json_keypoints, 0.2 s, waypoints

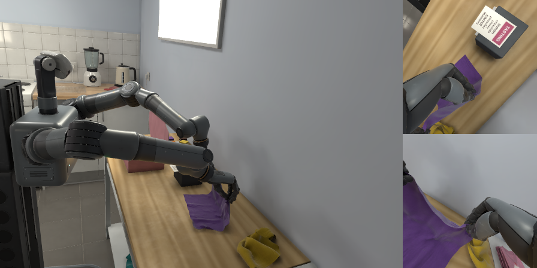R 707 -256 934, 31 3 -95, 95 9 31, 0, tips 15 46 121, 24 55 125, 6 56 124, -13 49 121. L 697 -52 942, 76 -3 -65, 65 -2 76, 0, tips 14 -42 124, 24 -49 124, 6 -50 126, -13 -48 121. Base. Camera 395 -1136 1478, 20 93 -32, 98 -19 9
{"right": {"points": [669.9, -259.0, 1048.3, 697.5, -256.6, 931.1, 716.4, -254.7, 937.3], "thumb": [15.2, 45.7, 120.9], "index": [24.2, 55.2, 124.6], "middle": [5.6, 56.4, 124.2], "ring": [-12.8, 49.3, 121.0]}, "left": {"points": [605.2, -48.6, 1019.3, 703.1, -51.9, 949.3, 690.2, -51.5, 934.1], "thumb": [13.7, -42.2, 123.8], "index": [23.6, -48.7, 124.3], "middle": [5.6, -50.3, 126.0], "ring": [-12.6, -47.9, 121.2]}, "base": [0.0, 0.0, 0.000]}

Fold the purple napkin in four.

{"right": {"points": [665.7, -258.7, 1043.2, 691.8, -255.6, 925.7, 710.7, -253.3, 931.7], "thumb": [21.2, 68.4, 109.0], "index": [22.3, 37.1, 116.6], "middle": [5.6, 47.0, 119.9], "ring": [-12.9, 49.6, 121.0]}, "left": {"points": [598.7, -46.4, 1013.0, 696.7, -49.7, 943.1, 683.4, -49.3, 927.5], "thumb": [21.4, -76.1, 106.2], "index": [21.9, -29.5, 114.6], "middle": [5.6, -37.7, 119.1], "ring": [-13.1, -48.5, 121.2]}}
